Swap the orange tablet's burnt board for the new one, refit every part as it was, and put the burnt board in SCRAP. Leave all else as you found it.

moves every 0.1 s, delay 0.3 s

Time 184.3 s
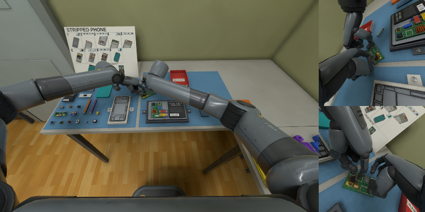C552 R481627388499600502457497590009t516529608i526564609m506544574r487540566e562582306 L460631377498600498419497441000t535423595i529394622m506460565r487462559e393557294 E500552

hold
Li500498499
Ri500499500 Li500499500
Rt500501500
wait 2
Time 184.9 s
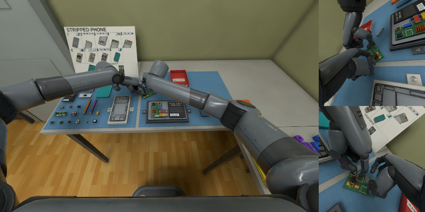C552 R481627388499600502457497590009t517528607i526565609m506544575r487540567e562582306 L460631377498600498419497441000t535423595i529391620m506460565r487462559e393557294 E500552

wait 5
R500499499
hold
hold
hold
hold
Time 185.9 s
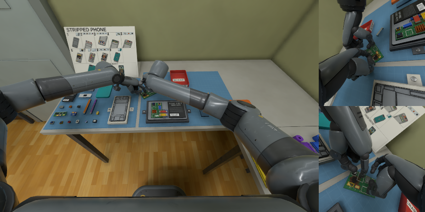C552 R481627388499600502457497590008t517529607i526564609m506544575r487540567e562582306 L460631377498600498419497441000t535423595i530390620m506460565r487462559e393557294 E500552

hold
R501493500 L501497500499500502500
R501488500 L503495500498500504500
R501496501 L502500499
R502507501 L500505499
R502512500 L498508499
R501512500 L497510498
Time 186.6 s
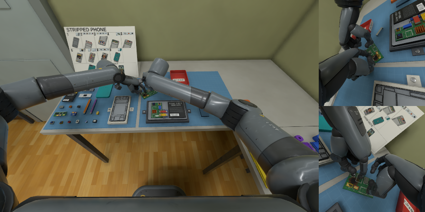C552 R481624387499600502457497590008t517529607i526564609m506544575r487540567e562581306 L461630376494600496419493442000t535423595i530390621m506460565r487462559e394556295 E500552

R500509500
hold
L499508499i500504502
Li500505502
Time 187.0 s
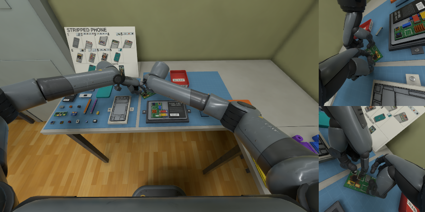C552 R481628388499600502457497590008t517529607i526564609m506544575r487540567e562583306 L460631377496600497419495442000t535423595i530387619m506460565r487462559e394557295 E500552

Li499506502
hold
R500501502 Li499507503
R500501503
R500501502 Li499508503
hold
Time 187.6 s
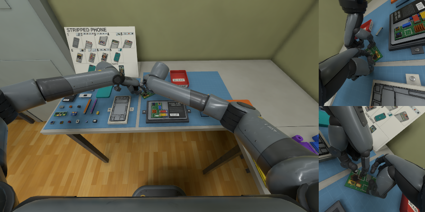C552 R481629388499600502457497590008t517529607i526564609m506544575r487540567e562583306 L460631376496600498419496441000t535423595i530387619m506460565r487462559e393557294 E500552

Li499508503
Li499509503
hold
Li499509503
R500502501 Li499509503
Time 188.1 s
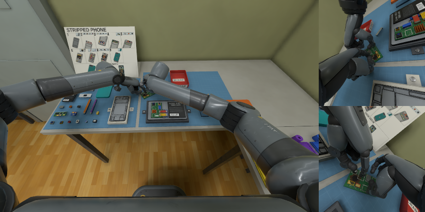C552 R481629388499600502457497590008t517529607i526564609m506544575r487540567e562583306 L460631377497600498419496441000t535423595i530388620m506460565r487462559e393557294 E500552

R500505501 Li499509503
R500508501 Li499510503
R500507501
R500505501
hold
Li499510504
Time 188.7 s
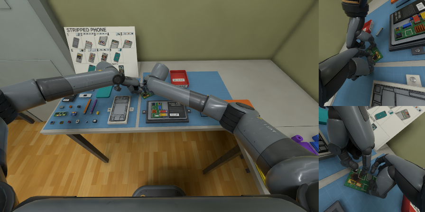C552 R482631388499600502457497590008t517529607i526564609m506544575r487540567e561584306 L460631377497600498419496441000t535423595i530389620m506460565r487462559e393557294 E500552

R499501501i500499500
Rt500504500i499495500
Li499510503
Rt500499500i500499500 Li499509503
Rt501506497i499494496m500500498r500500499
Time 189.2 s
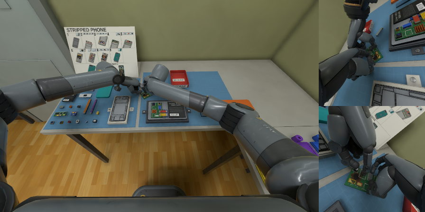C552 R481632388499600502457497590008t517529607i525564609m506544575r487540567e561584306 L460631377497600498419496441000t535423595i530389621m506460565r487462559e393557294 E500552

Rt502513493i499488492m500500497r500500497 Li499510503
Rt503518491i499484490m500500497
Rm500500497r500500497
Rt503519491i499483490m500500497r500500497
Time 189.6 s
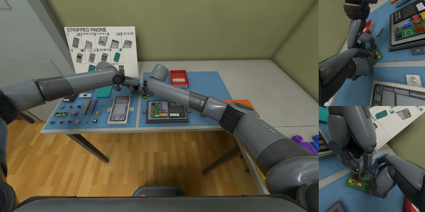C552 R481632388499600502457497590006t517530608i525561609m506544574r487540566e561584306 L461631377497600498419496441000t535423595i530389621m506460565r487462559e393557294 E500552

Rm500500497r500500497
Rm500500497r500500497
hold
Rt504519490i499482489m500500497r500501497
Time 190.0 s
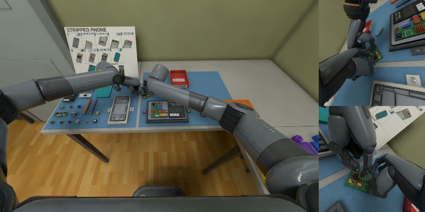C552 R481632388499600502457497590005t516531607i525561609m506544570r487540562e561584306 L461631377497600498419496441000t535423595i530390621m506460565r487462559e393557294 E500552

R500501501
R501500501m500500497 Li499510502
Rm500501498r500501499
hold
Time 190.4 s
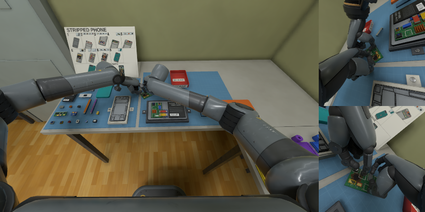C552 R481631388499600502457497590005t516531607i525561609m506544566r487541558e561584306 L461631377497600498419496441000t535423595i530390621m506460565r487462559e393557294 E500552

Li499511503
R500500502 Li499510503
hold
Li499510504
hold
Li499512504
R501499501
R501498501
R500496502
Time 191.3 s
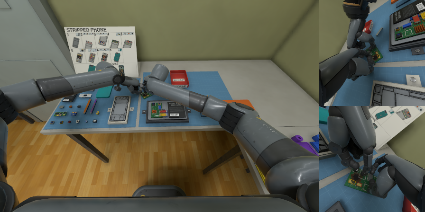C552 R481631388499600502457497590005t516531608i525561609m506545564r487542557e561584306 L461631377497600498419496441000t535423595i530390620m506460565r487462559e393557294 E500552

R500493502
R500489501
R500490500
R500494501
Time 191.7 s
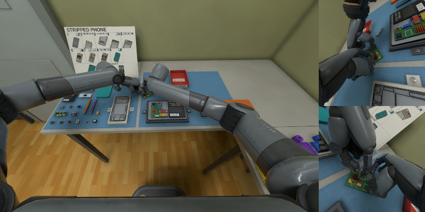C552 R481631388499600502457498590005t516531608i525561609m506545564r487542557e561584306 L461631376497600498419496442000t535423595i530390621m506460565r487462559e393557294 E500552

R499498501
Li499510503
hold
hold
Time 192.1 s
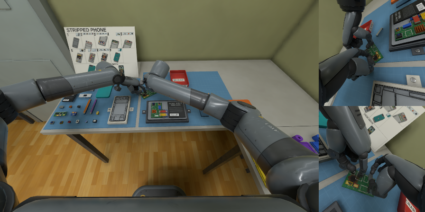C552 R482627388499600502457497590005t516531608i525561609m506545564r487542557e562583306 L461631377497600498419496441000t535423595i529390621m506460565r487462559e393557294 E500552

hold
hold
R499501501
hold
R499501501
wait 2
R506497499500496500500t505518490i499483489m500500499r500501499
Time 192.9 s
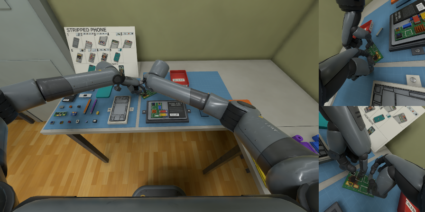C552 R481627388499600502457497590005t516531608i525561609m506545564r487542557e562583306 L461631377497600498419496441000t535423595i529390621m506460565r487462559e393557294 E500552

R511493497499491500500t505516491i499484490 Li499509503
R515491493499487500500t504515492i499486491
R514491487499484500500t504514493i499487492
R511493482499483500500t504513493e526493496
R508494479499483500500i499488493 L498508499
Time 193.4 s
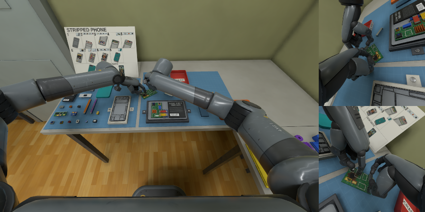C552 R484624387498600502449498586005t516531608i525561609m506545563r486543556e565582306 L461631377497600498419496441000t535423595i529390621m506460565r487462559e393557294 E500552

R505496477499483500500t504512494 L501505501
R503497476499483500500 L504501503
R502499475499483500500t503512494 L504496503
R502499474499483500500i499489493 L503492501498499503500
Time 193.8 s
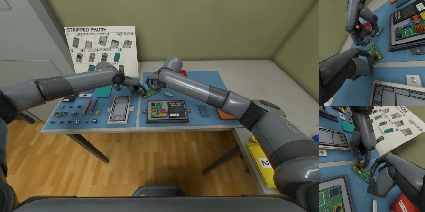C552 R489621378498600501429498571005t517531608i525561609m506545563r486543556e576579304 L461631377497600498419496441000t535423595i529391621m506460565r487462559e393557294 E500552

R501500474499482499500 L502490495499493502500i500504501
R500501474499483499500 L501491487500487501500i501494498
R498502473499483500500 L501494481500484500500i501491497
R498503474498483500500 L501498478500483500500
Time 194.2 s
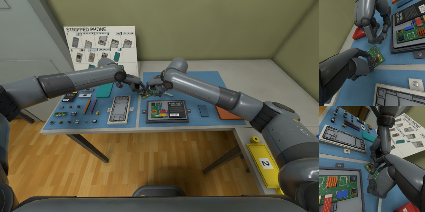C552 R490620366498600501413498550005t517531608i525561609m506545563r486543556e583578301 L462628377494600495420493440000t535423595i529399624m506460565r487462559e394556295 E500552

R498506478499484500500 L501501478500483500500e488498487
R498509481499486500500 L501502480500483500500e491499490
R499510488499491500500 L501505483500484500500i500499500e493506491
R500510495499496500500 L502506486500486499500e496508494
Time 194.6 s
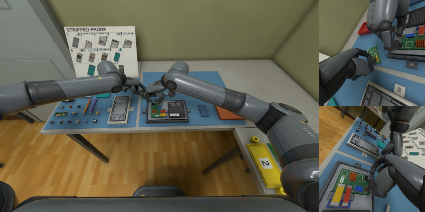C552 R489622355499600499403499526005t517531608i525561609m506545563r486543556e586578300 L463626369495600495437493423000t535423595i529391621m506460565r487462559e389554291 E500552

L501504493500492499500e498504497
Le500501500
R500500500
hold
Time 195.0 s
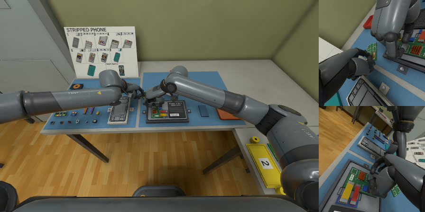C552 R489626351499600498401499514005t517531608i525561609m506545563r486543556e586579299 L463628362497600494455494411000t535423595i530390621m506460565r487462559e386555287 E500552

hold
hold
hold
R501499499
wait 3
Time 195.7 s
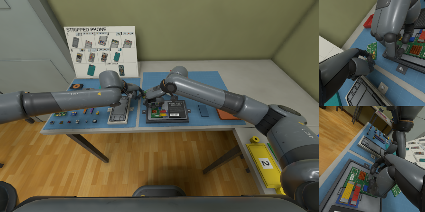C552 R489626351499600498401499515005t517531608i525561609m506545563r486543556e586579299 L463628362497600494456493410000t535423595i530390621m506460565r487462559e386555286 E500552

R500501500498498499500
R500502501496497499500
R500502501497498500500
R500502500
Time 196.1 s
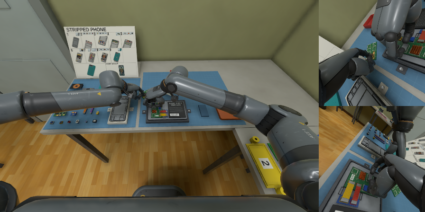C552 R489625351499600498401500514005t517531608i525561609m506545563r486543556e587579299 L463628362497600494456493410000t535423595i530390621m506460565r487462559e386555286 E500552

hold
R500501500
R500501500
hold
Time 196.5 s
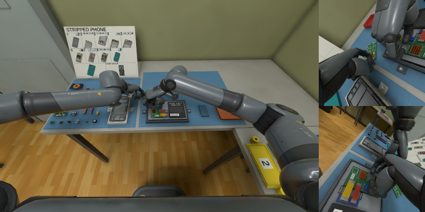C552 R489626351500600494401501512005t517531608i525561609m506545563r486543556e585579300 L463628362497600494456493411000t535423595i530390621m506460565r487462559e386555286 E500552

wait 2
R501502500502500500500t503511494i499490494
R501503500504500500500t503511495
R501505499504500500500i499490495
R501507500503500500500t503510496 L500500500
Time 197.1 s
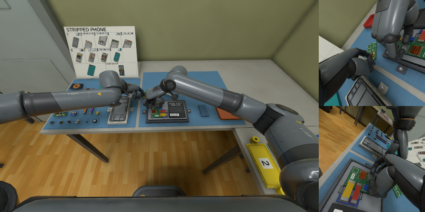C552 R489627351500600495401500512005t517531608i525561609m506545563r486543556e585579300 L463628362497600494456493411000t535423595i530390621m506460565r487462559e386555286 E500552

R501504500
R501501500t502508497i499492496
Rt501503499i500497499
Rt500499500i500501500
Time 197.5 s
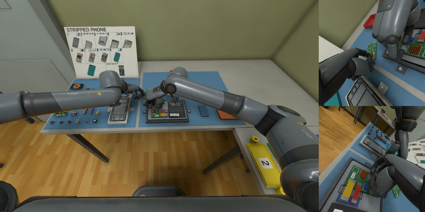C552 R489627351500600500401500512005t517531607i525561609m506545563r486543556e586580299 L463628362497600494456494410000t535423595i530390621m506460565r487462559e386555287 E500552

Rt500498500
Rt500497500i500502500
Rt500496500i500503500
Ri500503500
Rt500496501
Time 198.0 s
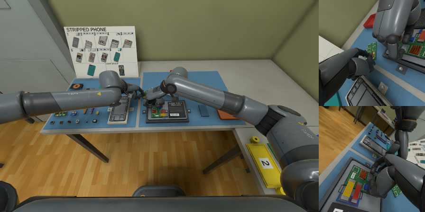C552 R490627351500600500401500512006t517531607i525562609m506545563r486543556e586579299 L463628362497600494456493410000t535423595i530390621m506460565r487462559e386555286 E500552

Rt500496502
R500498500500501503500
R501495500500502506500t500499502i500497500m500499512r500497511
Rt500503501i499495500
R500498500500501502500t500505500i499495500
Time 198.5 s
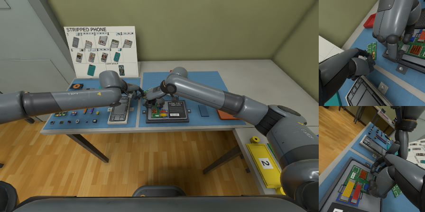C552 R490627351500600500401500512010t517528606i526565609m506545563r486543556e586579299 L463628362497600494456493410000t535423595i530390621m506460565r487462559e386555286 E500552

Ri499495499
hold
Rt500502500i500498500
hold
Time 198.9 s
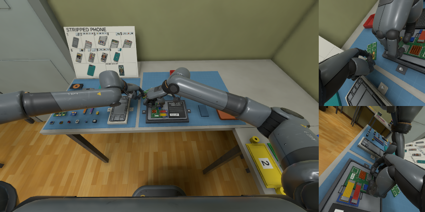C552 R489625351494600500401494514006t517529608i525561609m506543574r487540566e588580297 L463628362497600494456493411000t535423595i530390621m506460565r487462559e386555286 E500552

Rt500503499
Rt501501499i500498499m500500499r500500499
Rt500501500i500501500m500501500r500501500
Rt500501500i500501500m500501500r500501500
R500503499m500500501r500500501
R500506499r500499500
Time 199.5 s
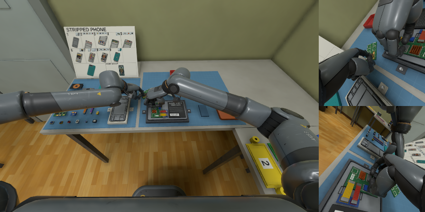C552 R489625351494600500401494514000t517534607i525556608m506544575r487540566e588580297 L463628362497600494456493410000t535423595i530390621m506460565r487462559e386555286 E500552

R500507500
R500509500t500500501
R500511500m500500499
R500513500t500500501i500498500
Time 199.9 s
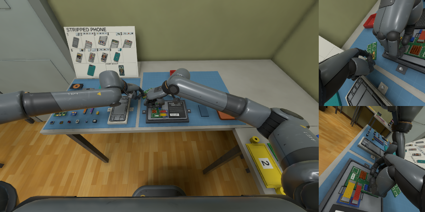C552 R489626351494600500401494514000t517535607i525558609m506544575r487540567e588581297 L463628362497600494456493410000t535423595i530390621m506460565r487462559e386555286 E500552

R501513500t500503500i499495498m500500497r500500498
Rt501506499i500493497m500500497r500500497
Rm500500497r500500497
Ri500497500m500500497r500500497
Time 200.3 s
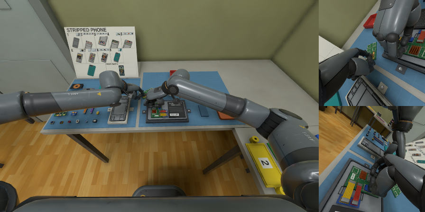C552 R489627352494600501401494514000t518537604i525556607m506544575r487540567e588581298 L463628362497600494456494410000t535423595i530390621m506460565r487462559e386555287 E500552

R501511499t500500502i500499501m500500497r500500497
Rt500498503i500501502m500500497r500500497
Rt499497503i500502502m500500497r500500497
Ri500503503m500500497r500501498
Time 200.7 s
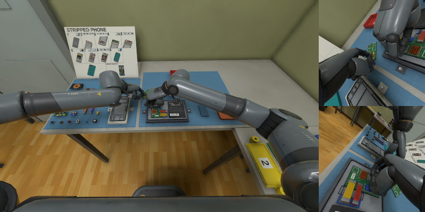C552 R489627352494600500401494514000t518541603i525552605m506544570r487540563e588581298 L463628362497600494456494410000t535423595i530390621m506460565r487462559e386555287 E500552

Rt499496504m500500499
Ri500504503m500500501r500501501
Rt499495504m500500503r500500502
Rr500500503
R501506500i500504503m500500503r500500503 L499504502499500500500
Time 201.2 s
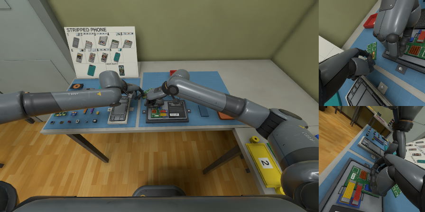C552 R489627352494600500401494514000t518541603i525552605m506544567r487541559e588581298 L463628362497600494456494410000t535423595i530390621m506460565r487462559e386555287 E500552

R502499500t499493505i500506504m500500504r500500504 L498508502
R504493505t499493504i500506503m500500505r500499504e502492503 L498510500
R506488512t499494503 L498508498
R511487524500501500500t500496501i500503500r500500502 L498508497
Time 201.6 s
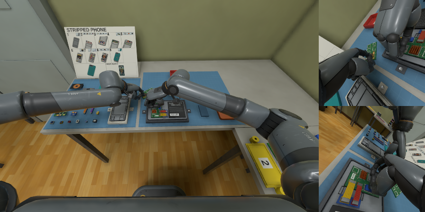C552 R489627351494600500401494514000t518541603i525554606m506544570r487541562e588581298 L463628362497600494456493411000t535423595i530390621m506460565r487462559e386555287 E500552

R514491536 L498509497
R510497545500501499500 L499509498
R503501548500501499500 Li500504501
R488506543500501499500
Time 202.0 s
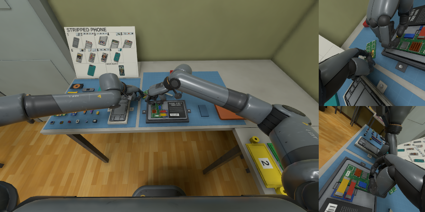C552 R491624355494600500401494514001t517534608i525559609m506544574r487540566e588578299 L462631362497600495456494411000t535423595i530388620m506460565r487462559e386557286 E500552

R474509536 Li499506502
R463510524501501499500 Li499505502
R457510512501502499500
R461509503
